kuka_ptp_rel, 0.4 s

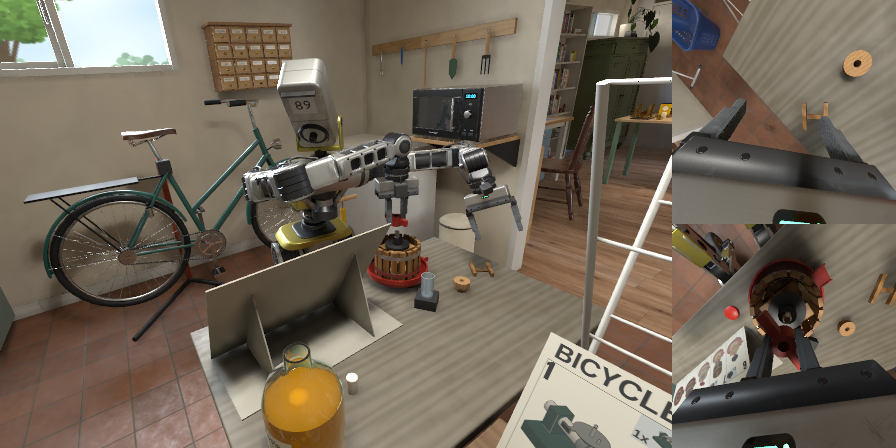R joints 104 -2 -81 89 -76 99 -71, 340 91 201, 0 0 -100, 27 96 0, 29. L joints 92 70 -82 112 -106 86 -13, 477 342 154, 40 12 -91, -73 -56 -39, 100. Torso joints 273. Base. Camera 1083 -423 570, -84 37 -39, 43 90 -6

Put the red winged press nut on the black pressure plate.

R: PTP_REL {A1 -1.98, A2 -1.28, A3 -1.51, A4 1.04, A5 -1.48, A6 -2.39, A7 1.70}
R: GRIP(10.4)
L: PTP_REL {A1 -0.01, A2 0.05, A3 0.00, A4 0.03, A5 0.01, A6 -0.03, A7 -0.02}
